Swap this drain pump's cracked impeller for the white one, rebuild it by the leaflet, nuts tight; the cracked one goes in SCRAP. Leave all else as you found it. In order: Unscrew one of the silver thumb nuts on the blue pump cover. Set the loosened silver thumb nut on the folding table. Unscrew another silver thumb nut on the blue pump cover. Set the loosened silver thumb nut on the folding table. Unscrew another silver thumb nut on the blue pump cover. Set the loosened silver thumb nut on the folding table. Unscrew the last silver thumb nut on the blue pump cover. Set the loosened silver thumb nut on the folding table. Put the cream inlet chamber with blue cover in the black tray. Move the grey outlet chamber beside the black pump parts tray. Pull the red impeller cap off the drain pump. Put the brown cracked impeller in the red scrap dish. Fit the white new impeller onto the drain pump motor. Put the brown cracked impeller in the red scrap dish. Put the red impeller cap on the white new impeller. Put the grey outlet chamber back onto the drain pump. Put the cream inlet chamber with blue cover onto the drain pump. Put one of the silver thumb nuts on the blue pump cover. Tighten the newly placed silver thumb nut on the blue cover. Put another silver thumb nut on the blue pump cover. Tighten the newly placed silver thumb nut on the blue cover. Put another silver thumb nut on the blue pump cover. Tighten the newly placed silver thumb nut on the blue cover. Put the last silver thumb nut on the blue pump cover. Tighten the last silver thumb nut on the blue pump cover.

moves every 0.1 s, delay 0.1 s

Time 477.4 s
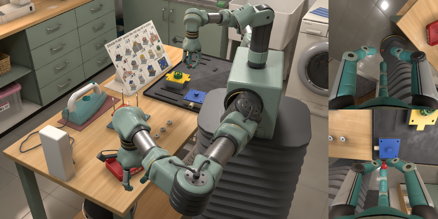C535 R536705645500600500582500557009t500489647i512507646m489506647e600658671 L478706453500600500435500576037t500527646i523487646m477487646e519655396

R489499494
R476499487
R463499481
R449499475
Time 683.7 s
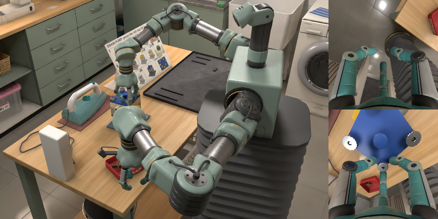C535 R462722593500600500599500486033t500475647i521512647m479512646e519636627 L479705453500600500452500587037t500527646i523487646m477487646e519655396

R502499500500418500500
R502499501500418500500
R502499501500418500500
R502499501500419500500
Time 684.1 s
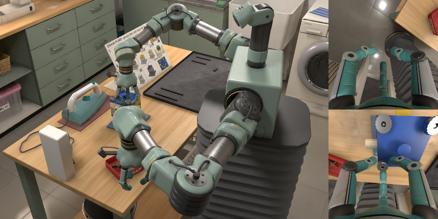C535 R462722593500600500575500567033t500475647i521512647m479512646e519637627 L479705453500600500452500587037t500527646i523487646m477487646e519655396

R501499501500419500500
R501499501500418500500i501500500
R501499501500418500500
R502499501500418500500e498500497
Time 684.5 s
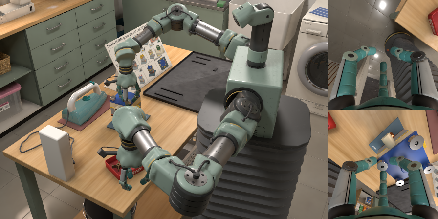C535 R462722593500600500498500600033t500475647i521512647m479512646e519637628 L479705453500600500452500587037t500527646i523487646m477487646e519655396

R502499500500418500500
R502498500500418500500
R501498500500420500500t500505500i496498500m503498500
R501498501500430500500t500506500m504498500
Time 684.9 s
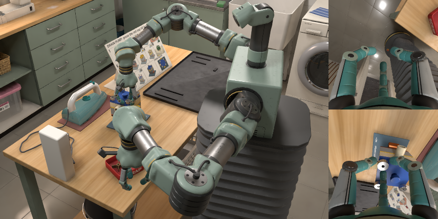C535 R462722593500600500423500563033t500475647i521512647m479512646e519637627 L479705453500600500452500587037t500527646i523487646m477487646e519655396

R501499501500443501500t500506500i496497500
R502499501500463500500t500501500i495497500m504498500
Ri499500500m504498500
Rm504498500
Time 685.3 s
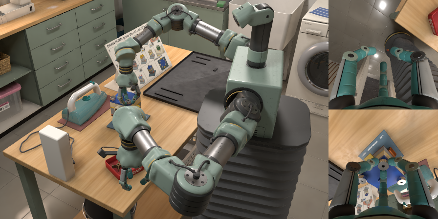C535 R462722593499600500401499510024t500480647i517511647m483510646e519637628 L479705453500600500452500587037t500527646i523487646m477487646e519655396

R502499501500498500500m504498500
Rt500503499i497497498m502499499
Rt500507497i491493496m507496496
Rt500511496i487491494m511494494
Rt500510496i487491494
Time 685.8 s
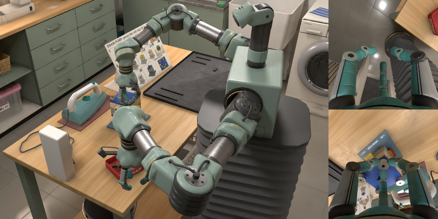C535 R462722593500600500400500506021t500481647i517511647m486508646e519637628 L479705453500600500452500587037t500527646i523487646m477487646e519655396

Ri487491493m511494494
hold
Rt500510496
Ri487490493m512493494
R503498501t500510495
Ri486490492m512493493
Rt500511495
Rt500512495i484488491m514492492
Rt500512494i483488490
hold
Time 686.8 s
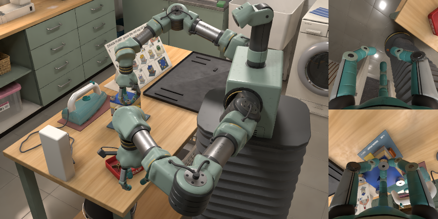C535 R462722593500600500400500507019t500482646i516511647m486508646e519637628 L478705453500600500452500587037t500527646i523487646m477487646e519655396

R502498501500507500500
R502498501500518500500
R502498501500536500500
R502498500500554500500
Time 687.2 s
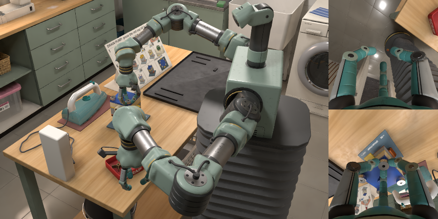C535 R462722593500600500401500512019t500482646i516511647m487509646e519637628 L479705453500600500452500587037t500527646i523487646m477487646e519655396

R502498500500568500500
R502498500500576500500e498499496
R502498501500580501500
R501498501500581501500
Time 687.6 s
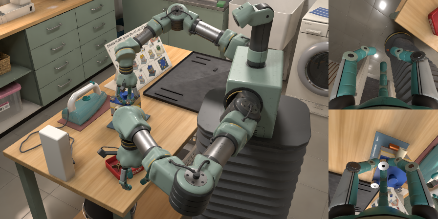C535 R463722593500600500427500568019t500482646i516510647m487509646e519637628 L479705453500600500452500587037t500527646i523487646m477487646e519655396

R501498501500582501500
R501498501499582501500
R500498501499582500500
R500498501499582500500
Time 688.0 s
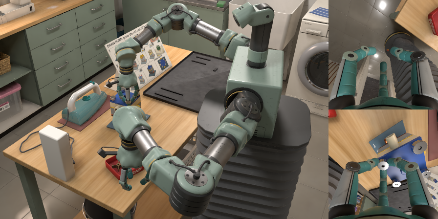C535 R463722593500600500503500600019t500481646i516510646m487508646e519637628 L479705453500600500452500587037t500527646i523487646m477487646e519655396

R500498502500582500500
R500498502500582501500e498499497
R500498502500582501500
R500498503500582501500
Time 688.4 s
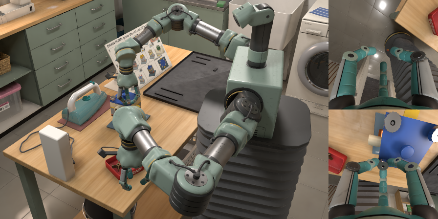C535 R463722592500600500578500562019t500481646i515510646m486508646e519637628 L479705453500600500452500587037t500527646i523487646m477487646e519654396

R500498503500582500500
R500498504500582500500
R501498504500583500500
R501498504500583500500e499499497
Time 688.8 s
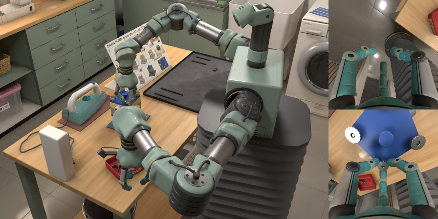C535 R463722592500600500598500481019t500481646i515510646m486508646e519637627 L479705453500600500452500587037t500527646i523487646m477487646e519654396

R502498504500582500500
R502498504500582500500
R502498504500582500500
R502498503500582500500
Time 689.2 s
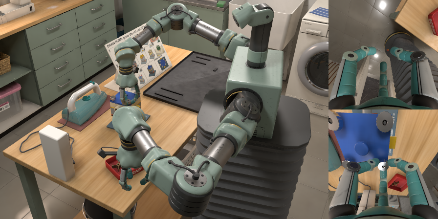C535 R462722592500600500549500413019t500482646i515511646m486509646e519636627 L478705453500600500452500587037t500527646i523487646m477487646e519655396

R503498503500582500500
R503498503500582500500
R503498503500576500500
R503498503500565500500
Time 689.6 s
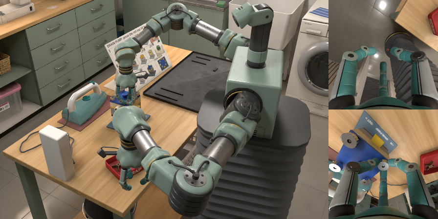C535 R462722593499600500466500406019t500482646i515511646m486509646e519636627 L478705453500600500452500587037t500527646i523487646m477487646e519655396

R503498502500547500500t500506498i492494496m508495496e498499496
Rt500499500i499500500m500499500
Rt500498500i501501500m498500500
R503499501500505500500t500497500i501501500m497501500
